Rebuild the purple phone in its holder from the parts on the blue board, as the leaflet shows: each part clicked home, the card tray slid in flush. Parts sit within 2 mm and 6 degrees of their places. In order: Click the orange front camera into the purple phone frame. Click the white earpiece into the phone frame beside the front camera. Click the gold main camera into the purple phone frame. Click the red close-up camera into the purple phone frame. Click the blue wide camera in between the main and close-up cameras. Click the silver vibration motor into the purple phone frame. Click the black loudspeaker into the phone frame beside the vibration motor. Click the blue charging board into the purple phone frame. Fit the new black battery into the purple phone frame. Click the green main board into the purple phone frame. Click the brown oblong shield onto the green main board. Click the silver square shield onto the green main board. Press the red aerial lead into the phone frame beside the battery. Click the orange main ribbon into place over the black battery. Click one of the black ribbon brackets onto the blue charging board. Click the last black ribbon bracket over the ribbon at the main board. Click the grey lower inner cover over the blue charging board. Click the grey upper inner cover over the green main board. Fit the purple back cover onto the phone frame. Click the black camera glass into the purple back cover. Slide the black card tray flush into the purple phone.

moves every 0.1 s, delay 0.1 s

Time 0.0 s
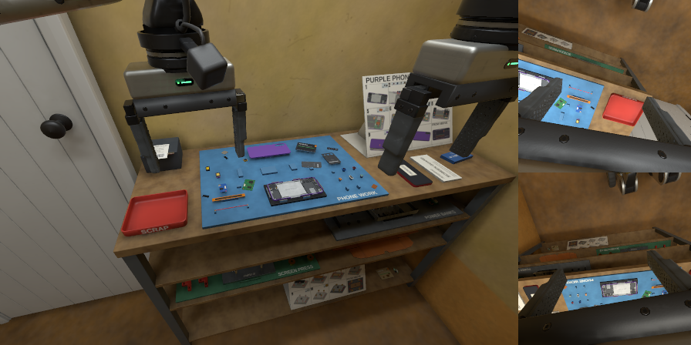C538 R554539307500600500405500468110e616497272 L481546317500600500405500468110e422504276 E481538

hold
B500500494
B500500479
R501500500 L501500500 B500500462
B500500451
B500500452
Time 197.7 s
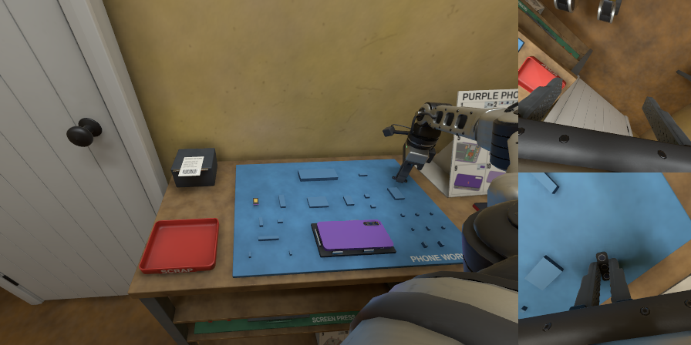C540 R615615383500600500546500589014e598539316 L434545261500600500418500443110e386508211 E465539

R499485499
R494482493500499500500
R488484486500497500500
R480488478500494500500
R473491471500491500500
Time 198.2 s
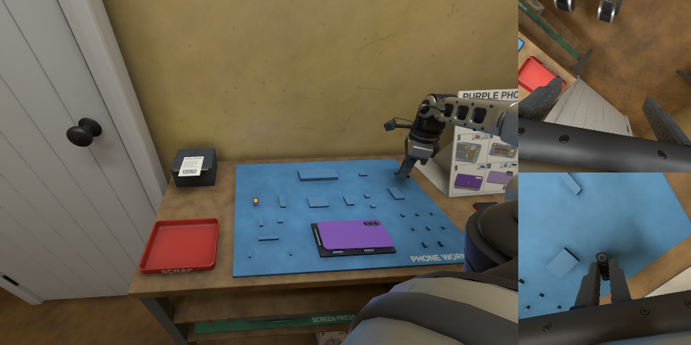C540 R609608377500600500541499591014e606532308 L434545261500600500418500443110e386508211 E465539

R469493467500490500500e520487472
R468495465499490501500e516491473
R468497465499489501500
R468499465499489500500
R468500465499490500500
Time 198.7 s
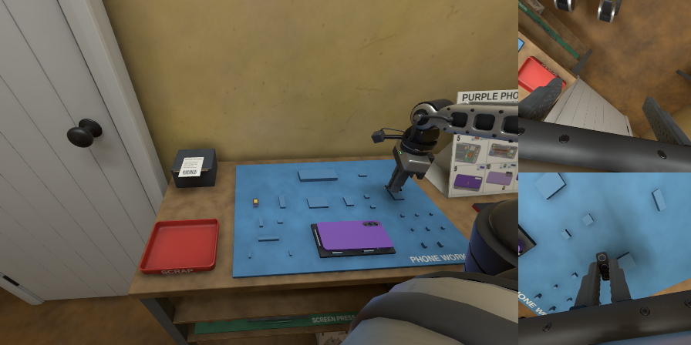C540 R592606358501600501522499597014e614527294 L434545261500600500418500443110e386508211 E465539

R468500465500490501500
R468501465500490501500
R469503466499490501500
R473504472499490500500e501500496
R480505478499490500500e502502496
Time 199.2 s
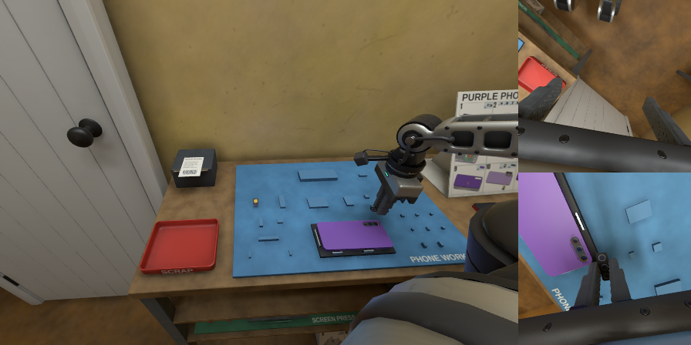C540 R576606340500600500503500600014e616523287 L434545261500600500418500443110e386508211 E465539

R487505486500492500500
R493505492500496501500
hold
R499501499500499500500
hold
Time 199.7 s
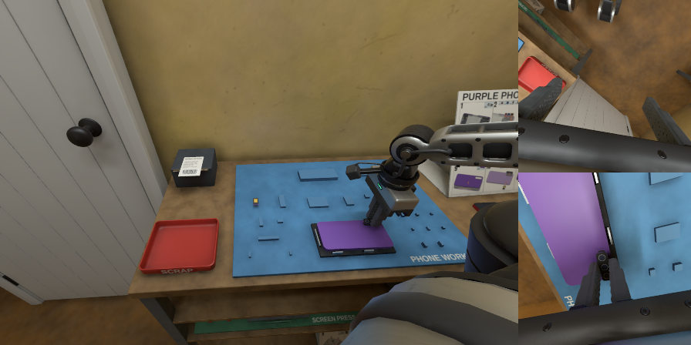C540 R572608336500600500495500600014e616523287 L434545261500600500418500443110e386508211 E465539

hold
R500502501500501500500
R500505501
R501505500
R501503500
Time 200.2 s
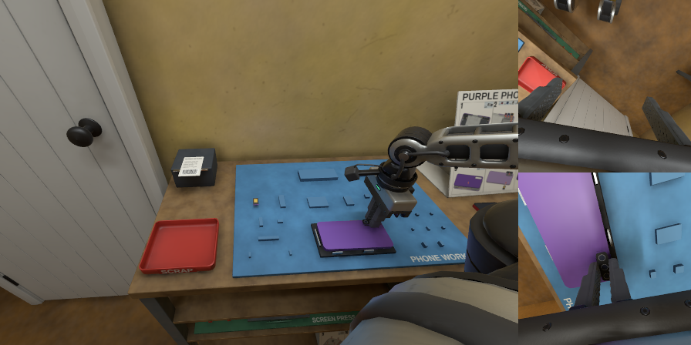C540 R572610336500600500496500600014e616524288 L434545261500600500418500443110e386508211 E465539

hold
R500500500500500500510
R500500500500500500506
hold
hold
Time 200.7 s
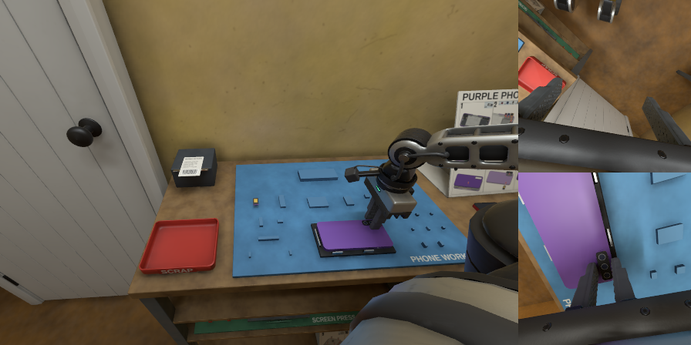C540 R572610336500600500496500600020e616524288 L434545261500600500418500443110e386508211 E465539

hold
R500497500
R500495500
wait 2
R500500500500500500480
hold
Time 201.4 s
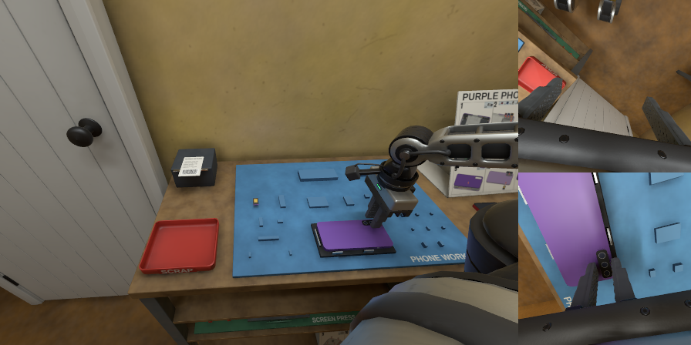C540 R572609336500600500496500600008e616523287 L434545261500600500418500443110e386508211 E465539

hold
hold
hold
R500502500
R500505500
R501506500
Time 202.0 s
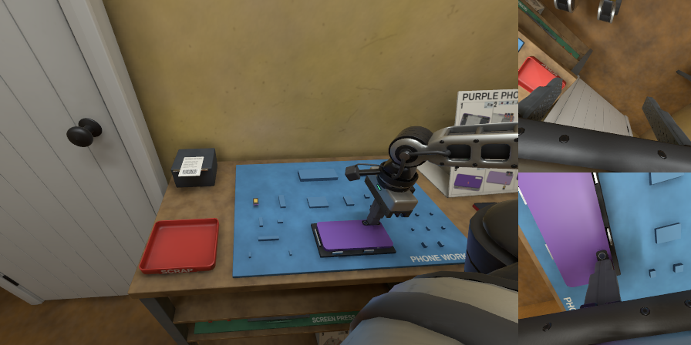C540 R572610336500600500496500600000e616523288 L434545261500600500418500443110e386508211 E465539

R501505500
R501506499
R501508499
hold
hold
hold
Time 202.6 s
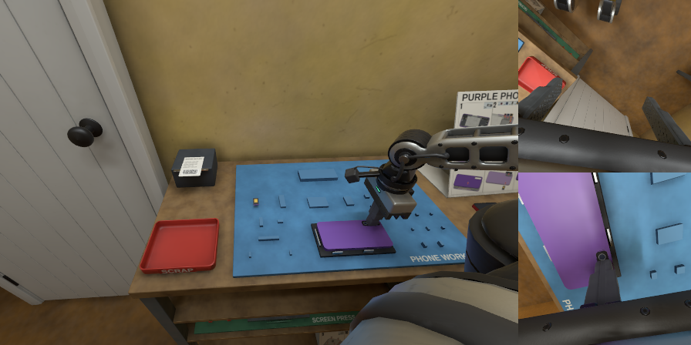C540 R572610336500600501496499600000e616523288 L434545261500600500418500443110e386508211 E465539

R501501499
R500496499499501500500
R493492501499504500500
R483490504500507500500
R472492507500514500500
R464495509500521500526
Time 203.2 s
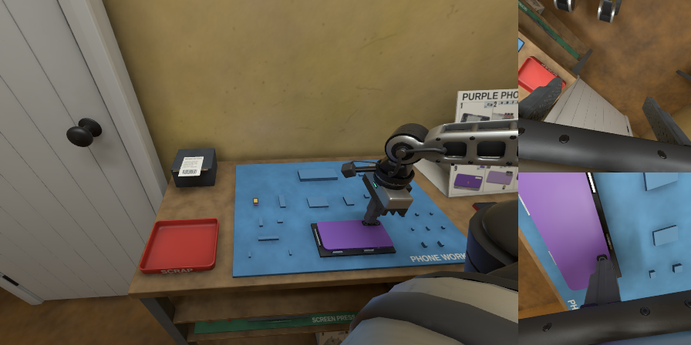C540 R565607337500600500509500600000e615525292 L434545261500600500418500443110e386508211 E465539

R458496510500525500500
R455497511500527500500
R454498511500528500500
R454499511500528500500
R454500511500528500500
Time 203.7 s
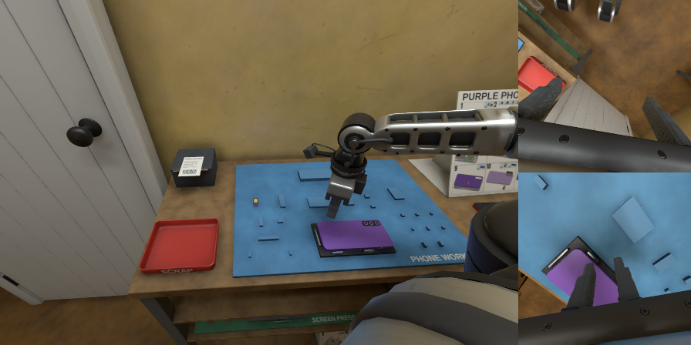C540 R543605342500600500551500586026e603534311 L434545261500600500418500443110e386508211 E465539

R454501511500528500500
R454501511500527500500e465510530
R454502511500527500500e461509528
R454503512501528500500
R455505511501528500500
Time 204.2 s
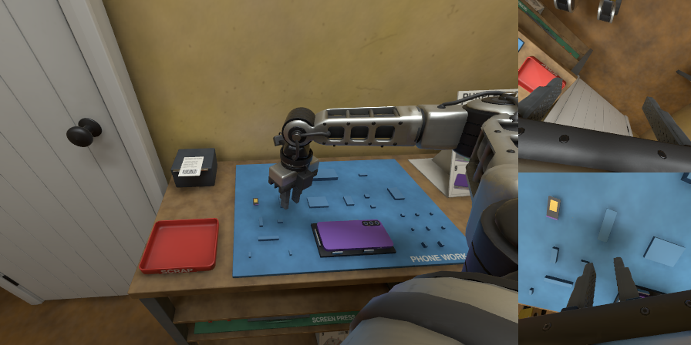C540 R517606349500600500587500548026e582541328 L434545261500600500418500443110e386508211 E465539

R462506509500526501500
R471506507500523501500
R482506504501517500500
R490506502501511500500
R496504501
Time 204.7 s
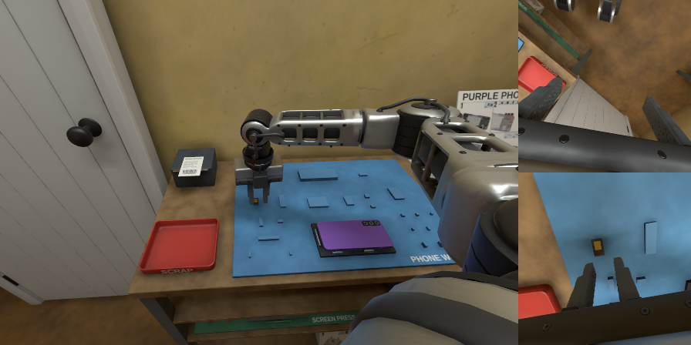C540 R500610353501600500600499507026e569545333 L434545261500600500418500443110e386508211 E465539

hold
R501500500500500500500
hold
R500501500
R500506500
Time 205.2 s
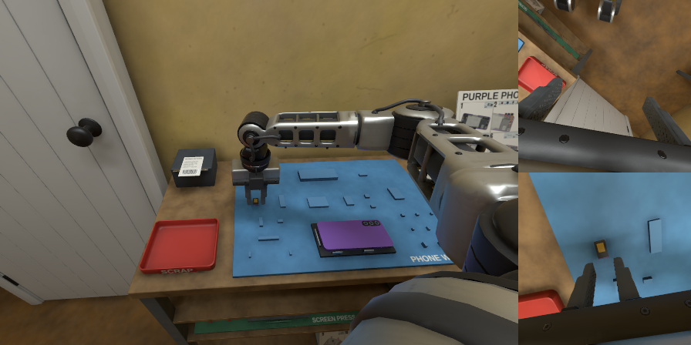C540 R500610353500600500600500506026e569545333 L434545261500600500418500443110e386508211 E465539

R500510501
R501510501
R500507500
R500505500
R500504500500501500500
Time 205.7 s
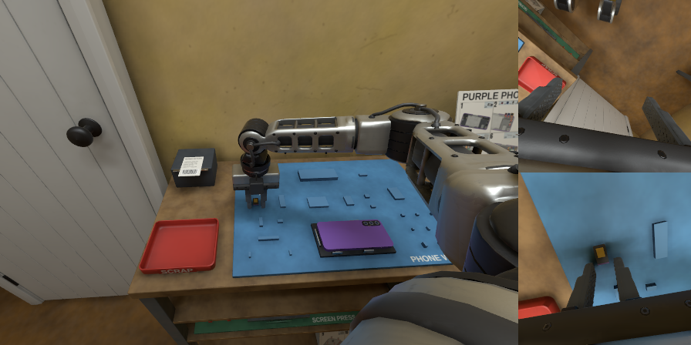C540 R500615353500600500600500506026e568547333 L434545261500600500418500443110e386508211 E465539

hold
hold
R500500500500500500486
hold
hold
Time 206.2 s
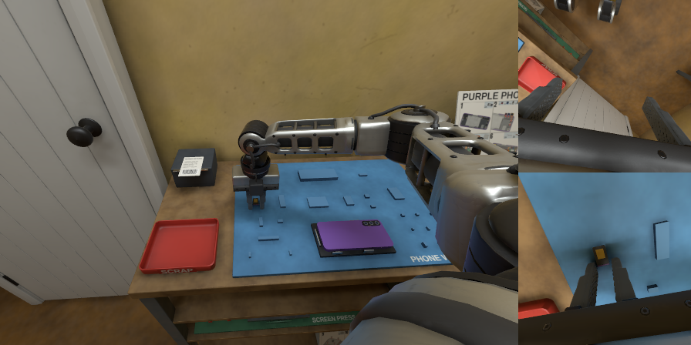C540 R500615353500600500600500505015e568547333 L434545261500600500418500443110e386508211 E465539

hold
hold
R500500500500500500496
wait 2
R500494500
R501489499
R506487496
R513488492
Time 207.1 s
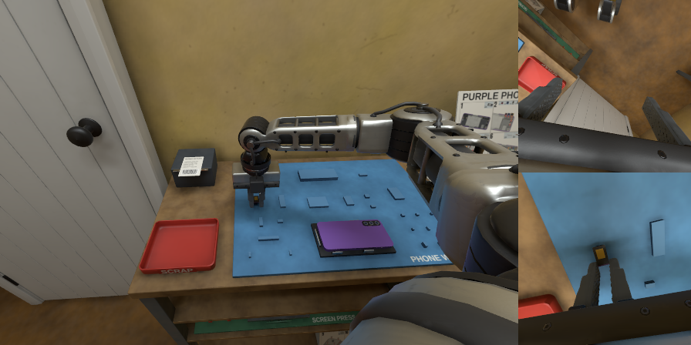C540 R502610352500600500600500506015e570546332 L434545261500600500418500443110e386508211 E465539

R523489487
R531491482
R536494479
R539495477
R541496476
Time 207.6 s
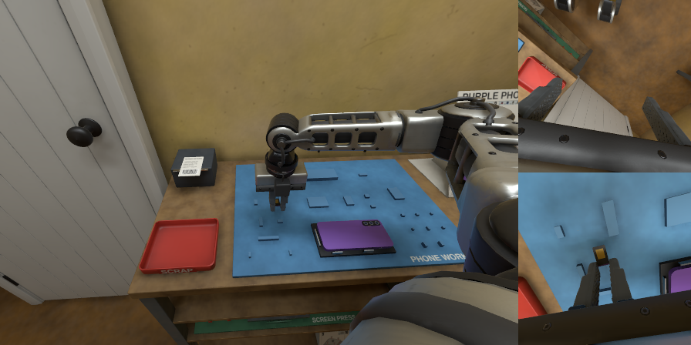C540 R519606342500600501600500505015e588541324 L434545261500600500418500443110e386508211 E465539

R541498476
R540499476
R540499476
R540499476
R541500476
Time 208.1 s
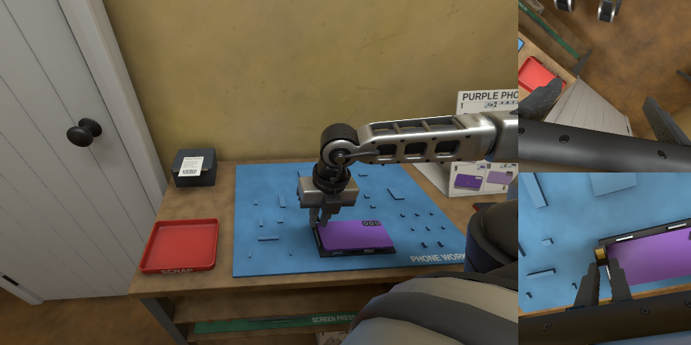C540 R541605329500600501600500505015e607531306 L434545261500600500418500443110e386508211 E465539

R541502476e526478456
R540502476e520479455
R540503477e517477453
R540504477e512478453
R533505480
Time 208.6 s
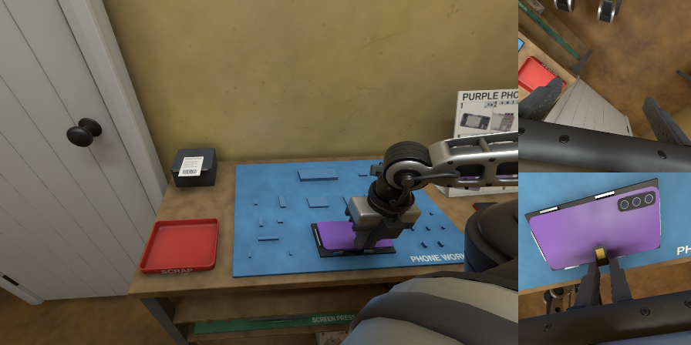C540 R564607316500600501600500505015e618519281 L434545261500600500418500443110e386508211 E465539

R525506485
R517506491
R510506495
R504509498
R501512500
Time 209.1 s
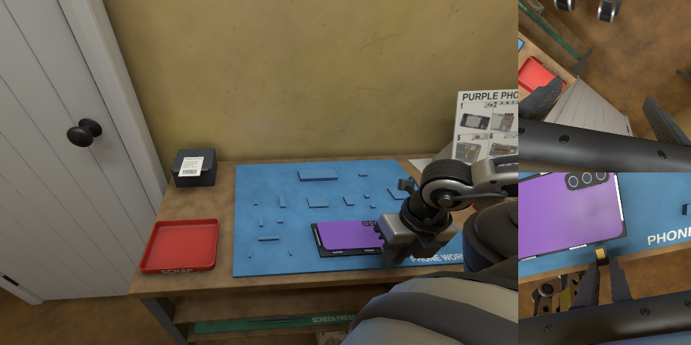C540 R572612311500600500600500506015e618515273 L434545261500600500418500443110e386508211 E465539

R500508500
R500503500
hold
hold
R500500502
R500500503
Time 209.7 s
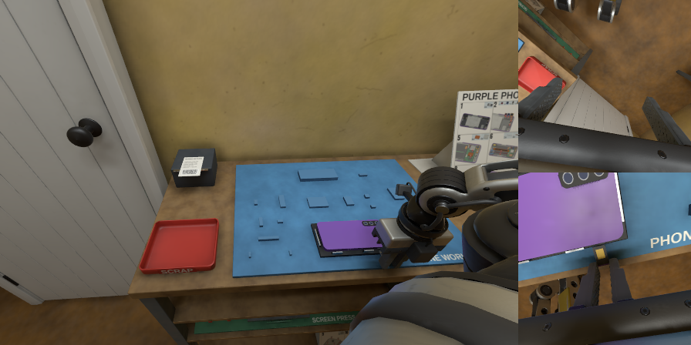C540 R572613311500600500600500505015e618516275 L434545261500600500418500443110e386508211 E465539

hold
R500500502
R500500503
R500500504
R500500504
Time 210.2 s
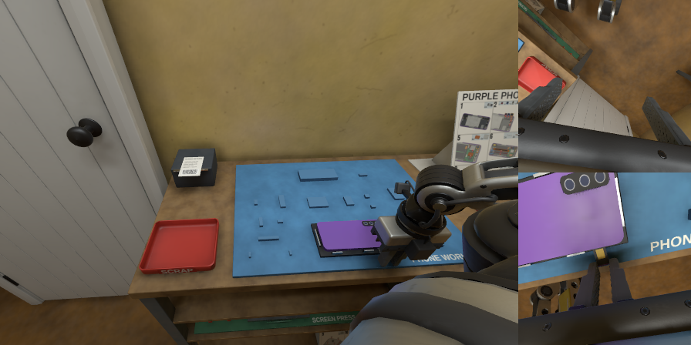C540 R572613312500600500600500505015e618516276 L434545261500600500418500443110e386508211 E465539

R500500503
R500500502
hold
hold
hold
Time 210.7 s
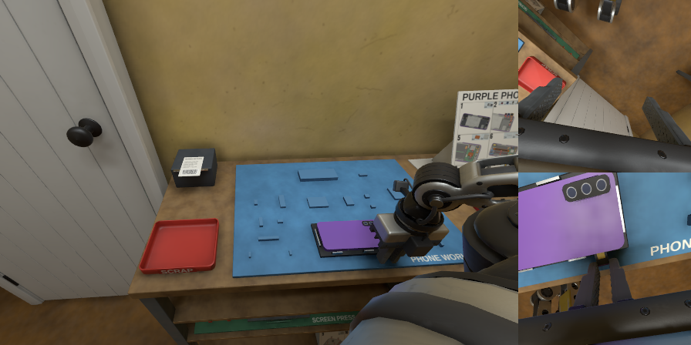C540 R572613313500600500600500505015e618516277 L434545261500600500418500443110e386508211 E465539

R500500502
R500500504
R499500505
R499500504
hold
R500500501500500500510
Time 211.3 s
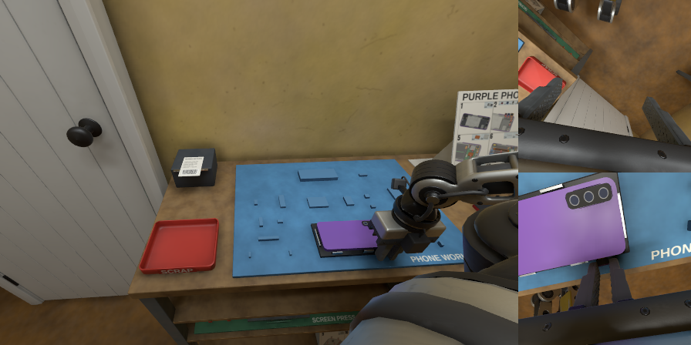C540 R572613315500600500600500505015e618517278 L434545261500600500418500443110e386508211 E465539

R500500500500500500506
hold
hold
R501500499
R501500496
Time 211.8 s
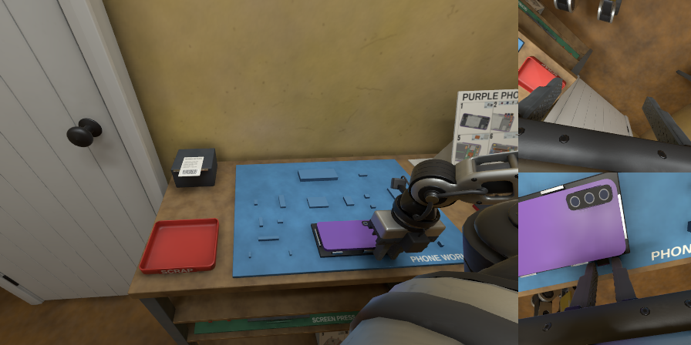C540 R572613315500600500600500505021e618517278 L434545261500600500418500443110e386508211 E465539

R500500492
R500500494
hold
hold
R500500500500500500479
hold
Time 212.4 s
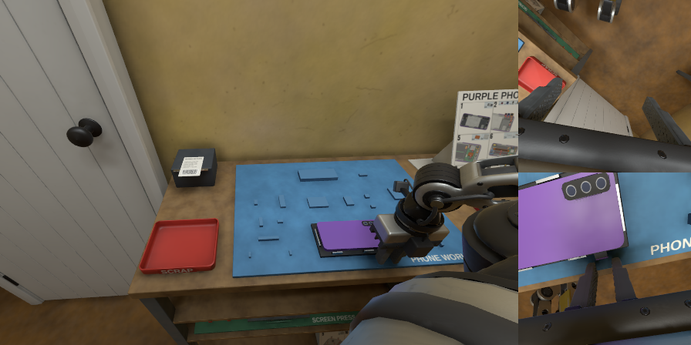C540 R572613313500600500600500505019e618516277 L434545261500600500418500443110e386508211 E465539

hold
hold
R500500502
R500500504
R499500507
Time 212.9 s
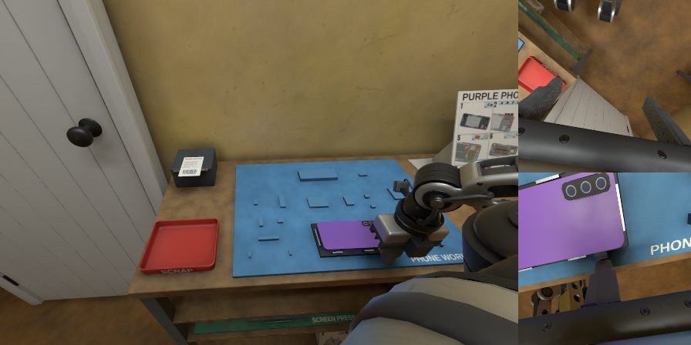C540 R572613314500600500600500505000e618516277 L434545261500600500418500443110e386508211 E465539

R499500508
R500500507
R500500507
R500500506
R500500504
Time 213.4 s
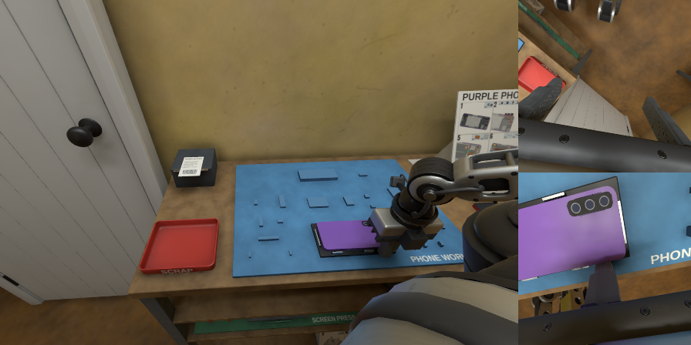C540 R572613318500600500600500505000e618518280 L434545261500600500418500443110e386508211 E465539

R500500504
R500500505
hold
hold
R499500504
R499500498
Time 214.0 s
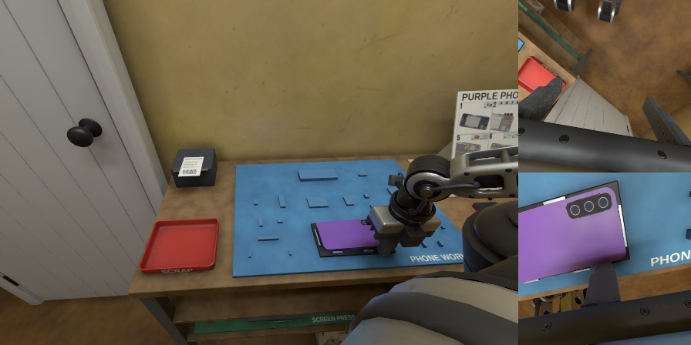C540 R572613318501600499600499505000e617518280 L434545261500600500418500443110e386508211 E465539

R500499493
R501492492
R500485497e502497487
R500482503e503499487
R499480507
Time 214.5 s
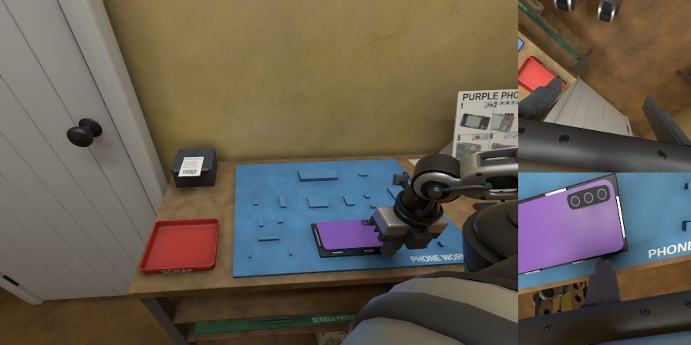C540 R572608316500600501600500505000e618516275 L434545261500600500418500443110e386508211 E465539

R499476513
R499473519500500500540
R499471523500500500540
R498471524500500500540
R498475521500500500540
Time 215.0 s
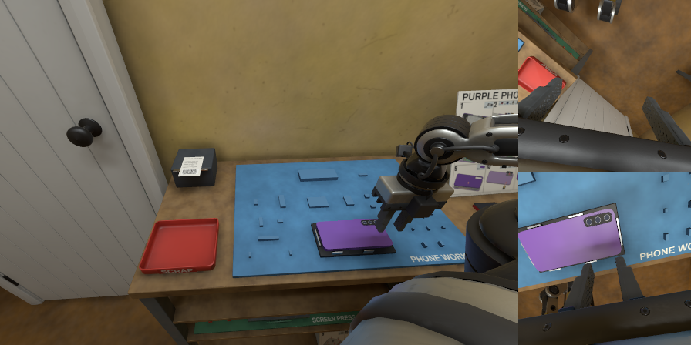C540 R571592327500600500600500505056e618517276 L434545261500600500418500443110e386508211 E465539

R499481517500500500540
R499487511500500500530
R500492506
R500497503
hold
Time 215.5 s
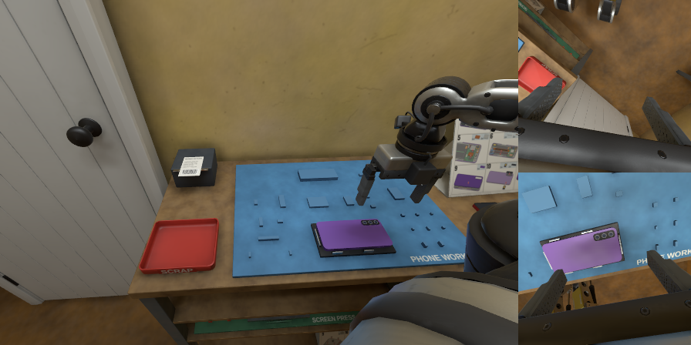C540 R571586332500600500600500505110e618518279 L434545261500600500418500443110e386508211 E465539

hold
hold
hold
hold
hold
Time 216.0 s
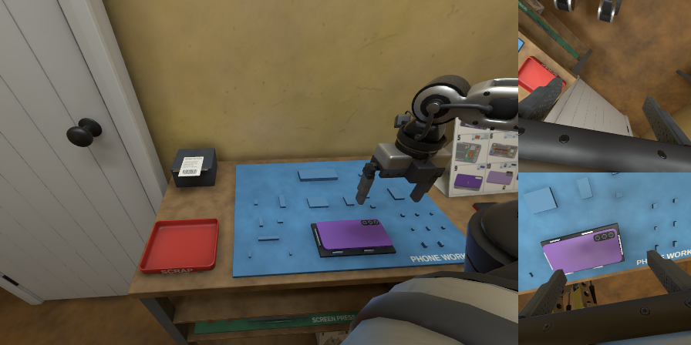C540 R571586332500600500600500505110e618518279 L434545261500600500418500443110e386508211 E465539

hold
hold
hold
hold
hold
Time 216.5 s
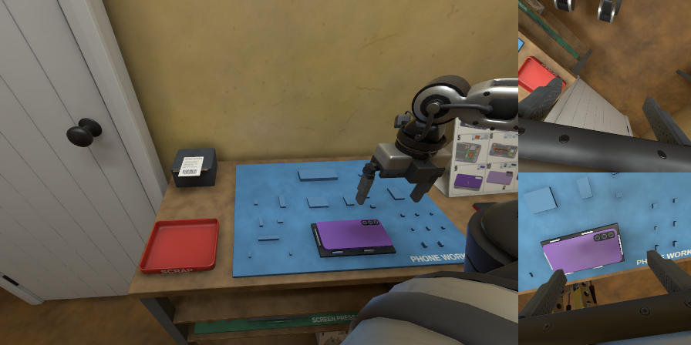C540 R571586332500600500600500505110e618518279 L434545261500600500418500443110e386508211 E465539

done
